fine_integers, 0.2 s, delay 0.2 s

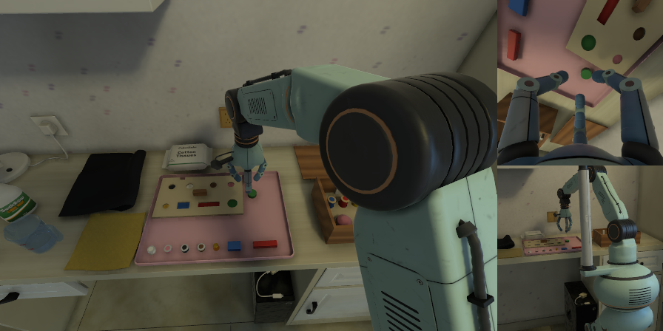R 491 188 105, -3 -1 -100, 100 0 -3, 43, tips 0 -29 147, 26 15 146, -26 15 147. Base. Head -3 46. Camera 56 206 617, 70 -3 -72, -5 -100 0
49124,18750,10519,-22097,-22157,433,4275,0,-2898,14667,2550,1476,14634,-2574,1477,14682,0,0,0,-494,7977

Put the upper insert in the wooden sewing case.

51003,28425,8670,-22114,-22170,193,4248,0,-2892,14669,2546,1463,14640,-2552,1453,14675,3,16,0,-502,7979
